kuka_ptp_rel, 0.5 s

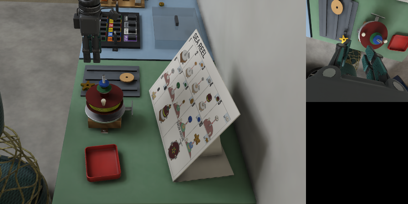R joints 155 8 56 104 -27 -71 46, 537 133 224, -1 0 -100, 29 -96 0, 44. Torso joints 416. Camera 926 -758 881, -15 73 -67, 97 25 6

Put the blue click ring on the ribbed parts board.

PTP_REL {A1 -2.90, A2 3.00, A3 -4.15, A4 -0.16, A5 -3.47, A6 1.18, A7 -3.36}
GRIP(43.8)
